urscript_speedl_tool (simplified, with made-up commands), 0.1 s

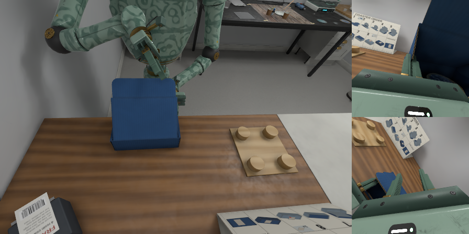R -26 309 415, 48 38 -79, -30 -78 -56, 45. L 38 492 412, 10 -22 -97, -99 -1 -10, 2. Base. Camera 1395, 7 79 61, 100 -8 0

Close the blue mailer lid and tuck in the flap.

right: speedl(in_tool([-0.032, -0.062, 0.059, 0.94, -1.32, -0.75]), a=5)
right: rq_move(150)
left: speedl(in_tool([0.000, 0.000, 0.000, 0.00, 0.00, 0.00]), a=5)
left: rq_move(255)
set_base([0.000, 0.000, 0.00])
